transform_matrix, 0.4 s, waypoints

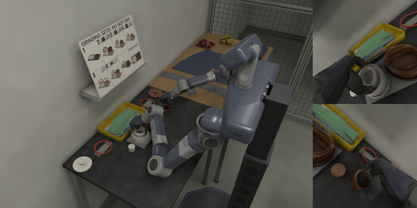R 528 -250 32, 0 0 -100, 100 -1 -1, 63, tips 14 9 124, 24 87 125, 7 88 125, -10 43 56, -22 42 51. L 536 58 73, 0 0 -100, -100 0 0, 63, tips 15 -7 125, 24 -84 125, 6 -85 125, -10 -42 56, -22 -42 51. Base. Camera -92 982 1170, 38 -68 -63, -87 -49 1
right matrix: 0.013 1.000 -0.005 0.528 1.000 -0.013 0.003 -0.250 0.003 -0.005 -1.000 0.032; gripper: 0.063; thumb: 0.014 0.009 0.124; index: 0.024 0.087 0.125; middle: 0.007 0.088 0.125; ring: -0.010 0.043 0.056; little: -0.022 0.042 0.051
left matrix: -0.002 -1.000 0.002 0.536 -1.000 0.002 0.001 0.058 -0.001 -0.002 -1.000 0.073; gripper: 0.063; thumb: 0.015 -0.007 0.125; index: 0.024 -0.084 0.125; middle: 0.006 -0.085 0.125; ring: -0.010 -0.042 0.056; little: -0.022 -0.042 0.051
base: 0.000 0.000 0.000

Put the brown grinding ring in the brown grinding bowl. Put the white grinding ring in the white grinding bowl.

right matrix: 0.008 1.000 -0.003 0.528 1.000 -0.008 -0.001 -0.251 -0.001 -0.003 -1.000 0.043; gripper: 0.049; thumb: 0.018 0.045 0.117; index: 0.022 0.067 0.123; middle: 0.007 0.069 0.122; little: -0.021 0.042 0.051
left matrix: -0.002 -1.000 0.003 0.536 -1.000 0.002 0.000 0.058 0.000 -0.003 -1.000 0.074; gripper: 0.051; thumb: 0.014 -0.006 0.125; little: -0.022 -0.041 0.051
